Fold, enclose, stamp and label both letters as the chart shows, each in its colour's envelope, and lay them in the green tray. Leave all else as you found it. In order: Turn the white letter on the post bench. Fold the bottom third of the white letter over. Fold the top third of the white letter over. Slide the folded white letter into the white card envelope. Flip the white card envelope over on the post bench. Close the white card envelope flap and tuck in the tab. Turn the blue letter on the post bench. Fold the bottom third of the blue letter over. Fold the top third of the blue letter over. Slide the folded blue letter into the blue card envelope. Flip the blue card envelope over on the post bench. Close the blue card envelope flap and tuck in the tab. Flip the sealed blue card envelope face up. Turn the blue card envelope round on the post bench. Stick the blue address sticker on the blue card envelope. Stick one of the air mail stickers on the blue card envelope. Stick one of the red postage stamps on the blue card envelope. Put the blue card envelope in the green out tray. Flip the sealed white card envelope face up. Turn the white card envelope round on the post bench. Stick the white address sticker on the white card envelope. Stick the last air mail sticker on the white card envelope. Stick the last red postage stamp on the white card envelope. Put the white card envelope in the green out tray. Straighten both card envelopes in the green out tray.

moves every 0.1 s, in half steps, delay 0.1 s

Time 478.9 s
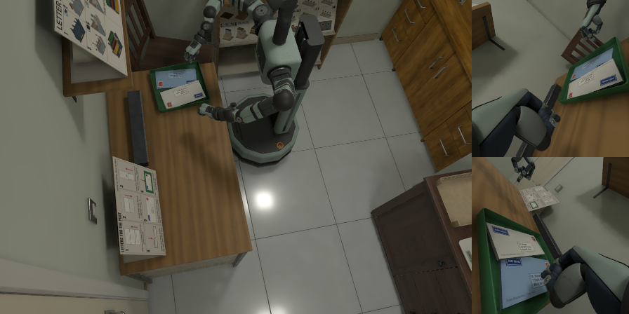C568 R469920556479594473441466427000t517537568i515541605m505537563r491534556e509884655 L490905477469594515585534460000t517463567i515461604m505463562r492467556e575821450

R513542429
R508544453
R504544476
R503542492e505534495
R504536499e508532499
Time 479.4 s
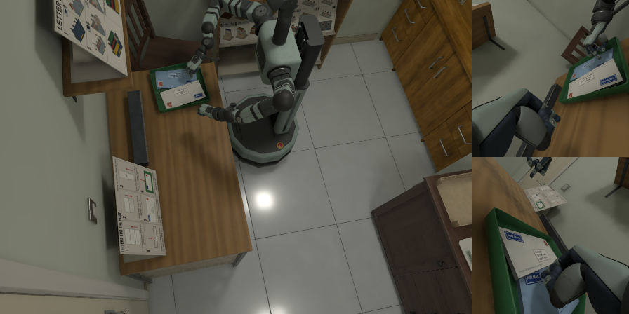C568 R471932545480594473442466426000t517537568i515541605m505537563r491534556e504892647 L490905477469594515585534460000t517463567i515461604m505463562r492467556e575821450

R505522495
R506508487
R507502483
R507498483
R506498487
